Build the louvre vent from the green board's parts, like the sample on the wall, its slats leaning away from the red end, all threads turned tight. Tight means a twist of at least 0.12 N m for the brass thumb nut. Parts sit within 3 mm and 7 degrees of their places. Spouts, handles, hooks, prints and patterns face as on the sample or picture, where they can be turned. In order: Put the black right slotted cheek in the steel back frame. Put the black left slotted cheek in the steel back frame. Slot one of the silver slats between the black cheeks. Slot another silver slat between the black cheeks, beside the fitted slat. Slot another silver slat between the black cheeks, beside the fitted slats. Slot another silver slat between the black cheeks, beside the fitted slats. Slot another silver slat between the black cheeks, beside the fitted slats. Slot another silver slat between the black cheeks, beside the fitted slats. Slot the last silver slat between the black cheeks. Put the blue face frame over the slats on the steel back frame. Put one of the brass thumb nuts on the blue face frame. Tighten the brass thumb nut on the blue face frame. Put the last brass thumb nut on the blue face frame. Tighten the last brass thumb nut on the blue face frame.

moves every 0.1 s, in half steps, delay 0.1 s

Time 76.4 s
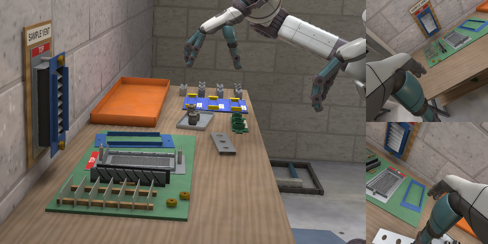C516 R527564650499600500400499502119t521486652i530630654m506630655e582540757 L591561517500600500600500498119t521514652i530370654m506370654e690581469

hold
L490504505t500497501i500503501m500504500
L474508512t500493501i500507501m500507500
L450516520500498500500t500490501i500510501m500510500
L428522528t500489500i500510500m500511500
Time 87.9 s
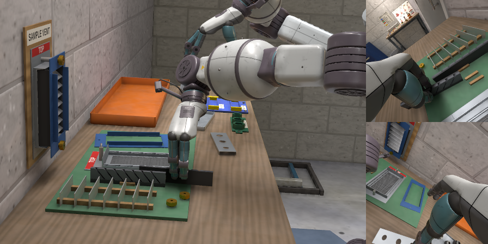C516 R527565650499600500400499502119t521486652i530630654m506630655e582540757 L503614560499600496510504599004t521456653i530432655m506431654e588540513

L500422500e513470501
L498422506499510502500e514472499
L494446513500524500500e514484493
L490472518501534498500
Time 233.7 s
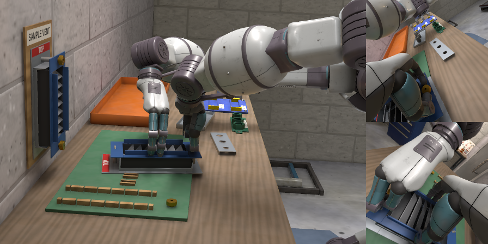C516 R487611595495600499513499401097t522500653i530617654m506618654e542583712 L511615598499600503506503400013t524465634i526418635m509445591e591525503

Lm500500502
L497502500500498500500m500500501
L497502500500494500500
L497502500500488500500
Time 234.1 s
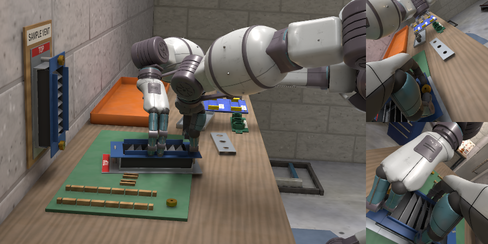C516 R487611595495600499513499401097t522500653i530617654m506618654e542583712 L511615598499600503508503400013t524465634i526418635m509446593e592525503

L497502497498482499500
L497502497498474499500
L498504499500470500500
L498502499500468500500
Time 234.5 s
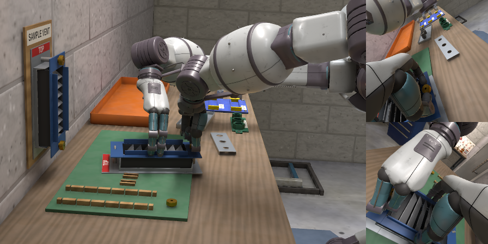C516 R487611595495600499513499401097t522500653i530617654m506618654e542583712 L511615598499600503526503403013t524465634i526418635m509446593e595519504

L498502499500466500500
L497502500499464502500
L498504499499468502500
L498504499500472500500e512452532
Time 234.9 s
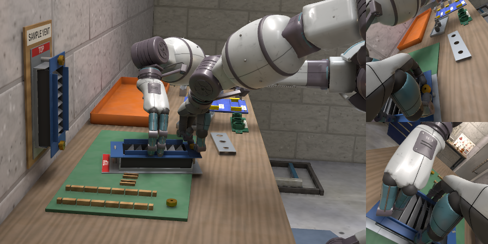C516 R487611595495600498513499401097t522500653i530617654m506618654e542583712 L511615597497600502549503413013t524465634i526418635m509446593e599507509

L498506499500480500500
L496506499500486500500
hold
hold
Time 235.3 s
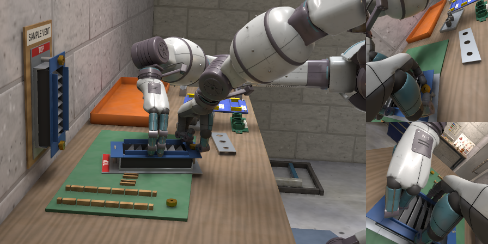C516 R487611595495600499513499401097t522500653i530617654m506618654e542583712 L512616597498600502558503419013t524465634i526418635m509446593e600502514

hold
Lt500497500i500504500
Lt500495500i500505500
Li500505500
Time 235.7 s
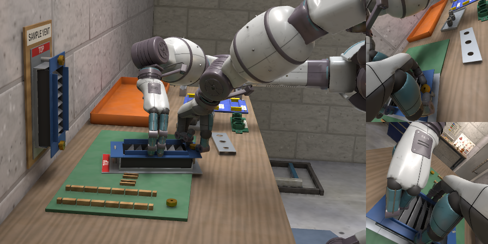C516 R487611595495600499513499401097t522500653i530617654m506618654e542583712 L512616597497600502558503419008t524462634i526422636m509446593e600502514

Lt500502500i500502500
Lt500496497i501506497m500500498
Lt501488493i502513493m500501496
Lt502482491i503517490
Lm500500496
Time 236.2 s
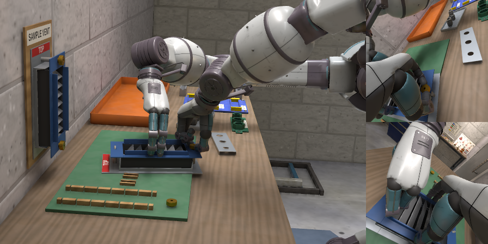C516 R487611595495600499513499401097t522500653i530617654m506618654e542583712 L511616597497600502558503419005t524461632i527424634m509446589e600502514

L498500499t502482493i503517492m500500496
Lm500500496
Lm500500496
Lt502483492m500500496
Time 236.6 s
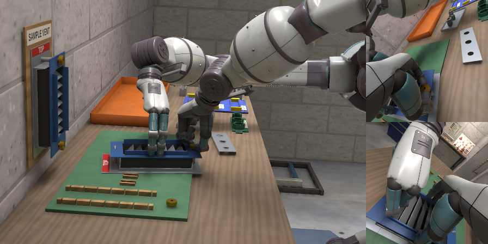C516 R487611595495600499513499401097t522500653i530617654m506618654e542583712 L512616597497600502558503419005t524460633i526424635m509446584e600502514

hold
L497502500500506500500m500500496
L497502500500516500500
L496502499500522500500
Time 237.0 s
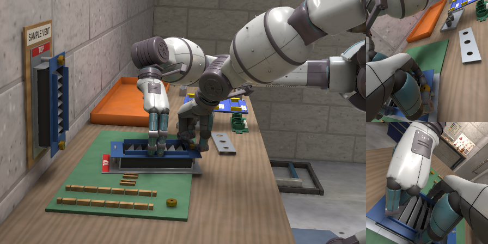C516 R487611595495600499513499401097t522500653i530617654m506618654e542583712 L511616597497600502552503415005t525461633i526424635m509446580e600505511

L497502500500526500500m500498499
L497500500500526500500
L497500500501526498500e487550473
L497502500501522498500
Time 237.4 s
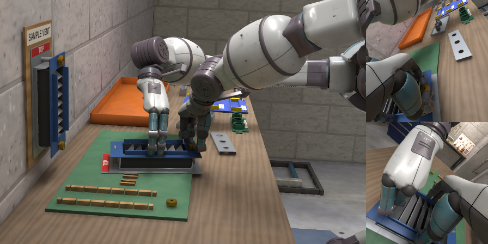C516 R487611595495600499513499401097t522500653i530617654m506618654e542583712 L512616598498600502538503407006t526461633i526424635m509444579e597514505

L496502499500514500500
L496500499500510500500
L496502499500510497500
L496502499500508497500
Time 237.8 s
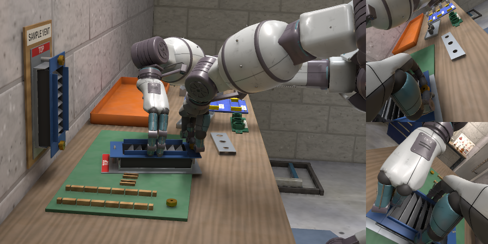C516 R487611595495600499513499401097t522500653i530617654m506618654e542583712 L512616597498600503528503404006t526460633i526424635m509444579e596518503

L494500500500508500500
L494500500500510500500
L496502499500510500500
L496502499500508500500
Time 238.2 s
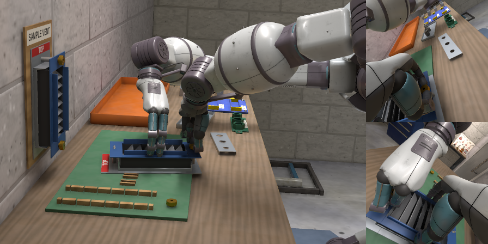C516 R487611595495600499513499401097t521500653i529617654m506618654e542583712 L512616598498600503522503403006t527461633i526424635m509444579e595520503

L496500499501508498500
L496502499500508497500
L497502500498508499500t499483492i504517490e491514498
L496500502500510500500e493514496
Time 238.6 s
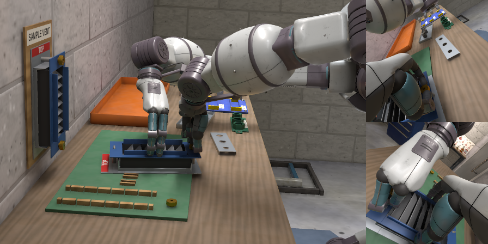C516 R487611595495600498513499401097t521500653i529617654m506618654e542583712 L512616598498600502518503402006t527461633i527425635m509444579e593523502

L494502500500510500500
L496500499500510500500
L496502499500498500500
L494502500
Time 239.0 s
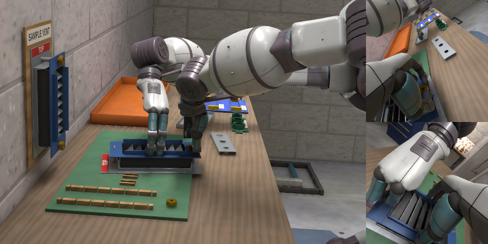C516 R487611595495600499513499401097t521500653i529617654m506618654e542583712 L512616598498600503515503401003t525459632i531427634m509444579e593524502

Li499514493
hold
hold
hold
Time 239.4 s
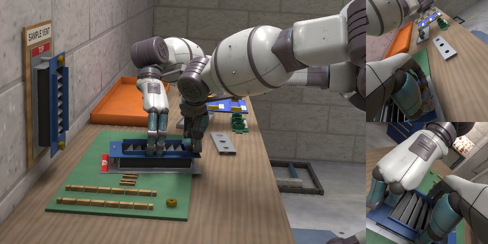C516 R487611595495600498513499401097t520500653i529617654m505618654e542583712 L513616598498600503514503401003t525459632i527427634m509444579e593523502

Lt500489495i501511494
Lt500496498i500504498
Lt500501500i501500500
Li501500500
R500524500 Li501500500
Lt499500500i500499500
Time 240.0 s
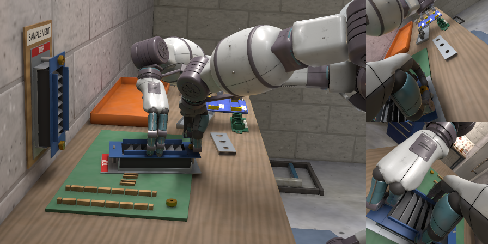C516 R487611595495600498513499401097t520500653i529617654m505618654e542583712 L512616598498600503514503401006t526461632i528425634m509444579e593523502

Lt499502500i499497500
Lt499504500i499496499
Lt499504500i499496499
Lt500503499
R499522502 Lt500500499m500501503
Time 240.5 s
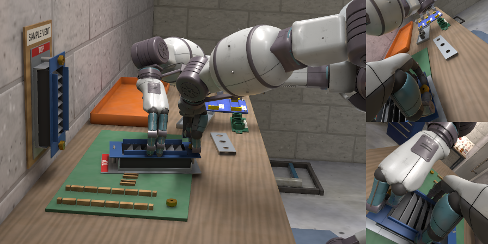C516 R487611595495600498513499401097t521500653i529617654m505618654e542583712 L512616598498600503515503401013t525466632i527420634m509444579e593523502

L498500499t500499500i500499501m500501507
L498496499t499499501i499499501m500500507
Li499499501m500500508
Lm500500507
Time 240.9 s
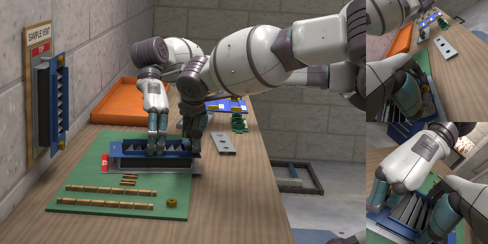C516 R487611595495600498513499401097t521500653i529617654m506618654e542583712 L512615598498600503515503401012t524465633i526419635m509445587e593523502

Lm500501506
hold
hold
L496502499500494500500
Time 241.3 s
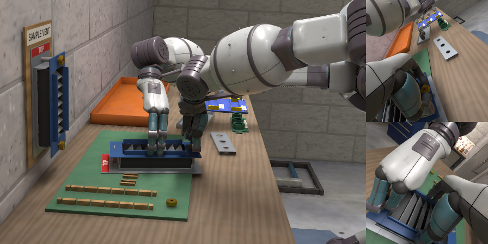C516 R487611595495600498513499401097t521500653i530617654m506618654e542583712 L512615598498600503515503401012t524465633i526419635m509446593e593523502

L496502499500488500500
L496502499500480500500
L497502500501474498500
L497502500500468500500
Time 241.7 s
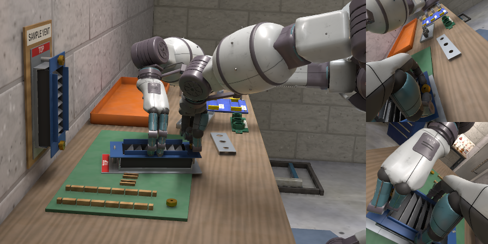C516 R487611595495600498513499401097t521500653i530617654m506618654e542583712 L511615598498600503528503404012t524465633i526419635m509446593e596519503

L496504499500466500500
L496502499500468500500
R497522500 L497502497500472500500e513452530
L496504499500478500500
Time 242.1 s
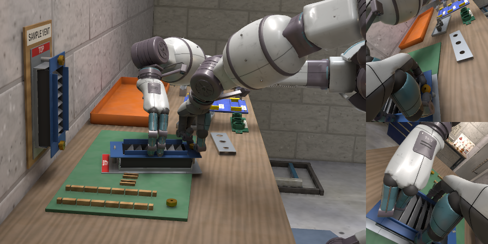C516 R487611595495600498513499401097t521500653i530617654m506618654e542583712 L511615597498600503548504412012t524465633i526419635m509446593e599508509

L496506499500484500500
hold
hold
L498504499
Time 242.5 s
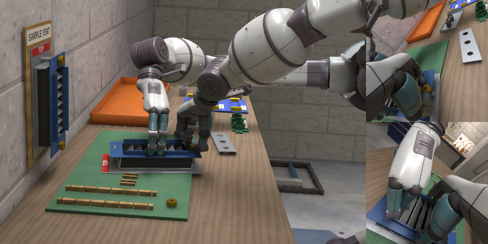C516 R487611595495600498513499401097t521500653i530617654m506618654e542583712 L511615597497600503556504417012t524465633i526419635m509446593e600504512

hold
hold
L500504500
Lt500499501i500501501
Lt500496501i500504501
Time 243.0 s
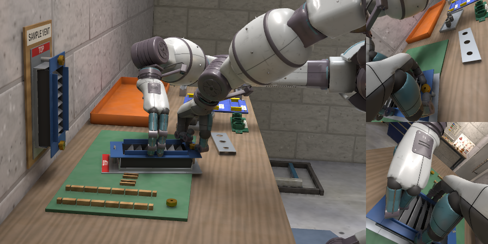C516 R487611595495600498513499401097t521500653i530617654m506618654e542583712 L511616597497600503556504417012t524465633i526419635m509446593e600504512

Lt500496500i500505500
Li501505500
Lt500500499i500503499
Lt501493496i502509495m500500497
Lt502486493i503514492m500501496
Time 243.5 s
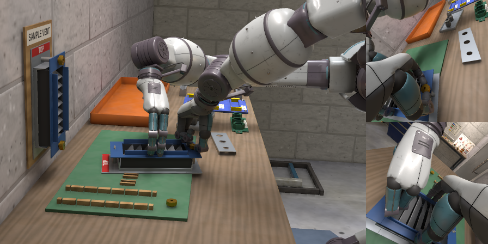C516 R487611595495600498513499401097t521500653i530617654m506618654e542583712 L511616597497600503556504417006t524462633i527423635m509446591e600504512

Lt502484493i503516492
L498500499500502500500t502484493i503516492m500500496
L499500502500510500500t502484493m500500496e497522482
L499500502500520500500m500500496e492544467
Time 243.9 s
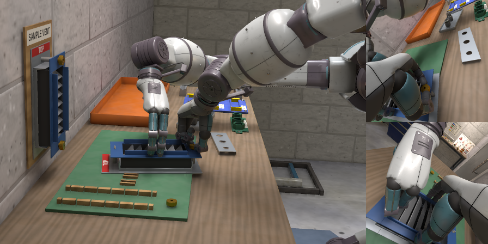C516 R487611595495600498513499401097t521500653i530617654m506618654e542583712 L511616598497600503552504415005t524461632i527424634m509446586e599506510

L497500500500526500500m500500496
L497500500500528500500
L497500500500528500500m500500496
L497500500501526498500
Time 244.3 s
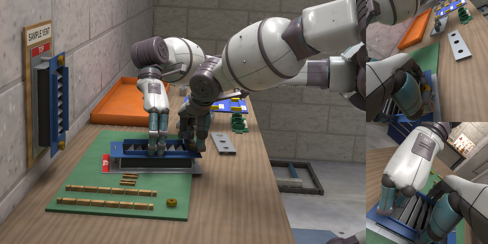C516 R487611595495600499513499401097t522500653i530617654m506618654e542583712 L511616598497600502536503407005t526461633i527424635m509446582e597516504

L497502500501526498500m500499497
L497502500500528500500
L494502500500528500500
L494500500501524498500i502515493m500499499
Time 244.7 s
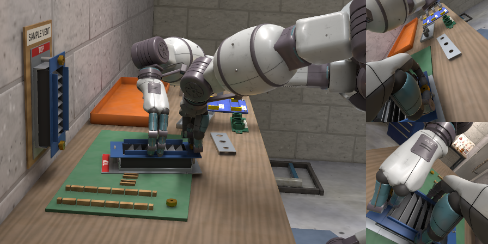C516 R487611595495600498513499401097t521500653i530617654m506618654e542583712 L512616598498600503517503402005t527461632i528425634m509445579e593523502

L496500499501514498500
hold
L496502499500502500500
hold
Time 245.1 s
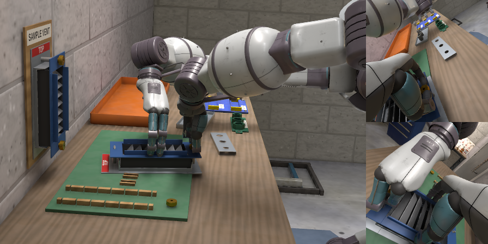C516 R487611595495600498513499401097t521500653i530617654m506618654e542583712 L512616598498600504511504401006t527460632i527425635m509444579e592525502

hold
Lt499488495i502512494
Lt500496498i501504498
Lt500501500i501500500
Li500499500
L496502499
Lt499500500i499500500
Lt500503500i500498500
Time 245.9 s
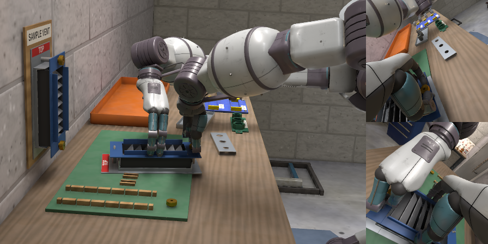C516 R487611595495600498513499401097t521500653i530617654m506618654e542583712 L511616598498600503511504401009t528463633i526422635m509444579e592525502

Lt500504500i500497499
Li500497499
Lt499501500m500501502
L497502500t498499500i500499501m500501507
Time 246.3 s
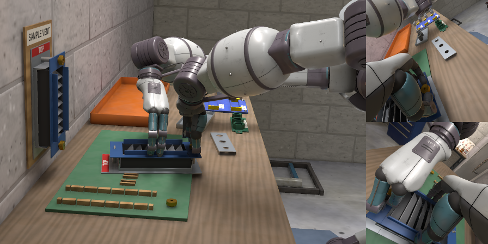C516 R487611595495600498513499401097t521500653i530617654m506618654e542583712 L511616598498600503511504401014t527466633i526419634m509445579e592525502

L497500500t497499500m500502509
L497498500m500501509
Lm500500507
Li499500500m500499505
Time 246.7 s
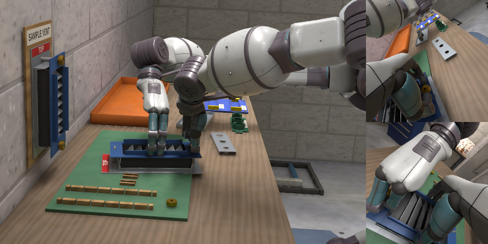C516 R487611595495600498513499401097t521500653i530617654m506618654e542583712 L511615598498600503511504401012t525465633i526419635m509446591e592525502

hold
hold
L496484499t500501500i500499500e505500497
L497468495t500502500i500498500
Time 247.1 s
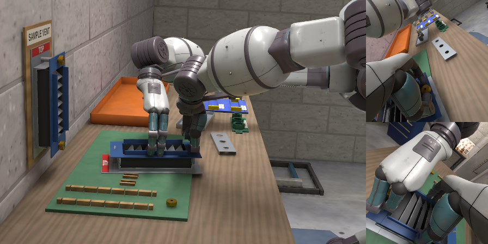C516 R487611595495600498513499401097t521500653i530617654m506618654e542583712 L511614598498600503511504401013t525465633i526419635m509446593e593525502

L501460474t500503501i500497500
L508462451
L510478424t500502500
L513494406e555532449
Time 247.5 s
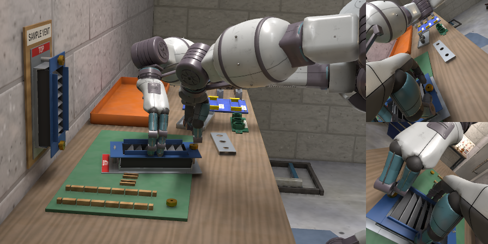C516 R487611595495600498513499401097t521500653i530617654m506618654e542583712 L513606588498600504511504401017t525468634i526416635m509446593e601525496

L514504398e557540446
L514504398e558538452
L514504398e555538458
L511504399e551540462
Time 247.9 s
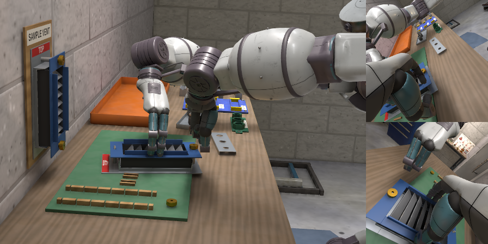C516 R487611595495600498513499401097t521500653i530617654m506618654e542583712 L518606563498600504511504401018t525469633i526416635m509446593e614534485

L500504397
L485506399
L464508405
L447510411
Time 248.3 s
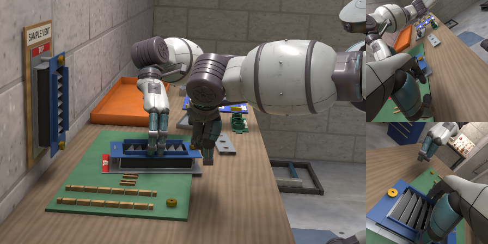C516 R487611595495600498513499401097t521500653i530617654m506618654e542583712 L514607542498600504511504401018t525469633i526416635m509446593e619540481

L434512421
L427514431498500499500e446498522
L437522448
L453534462
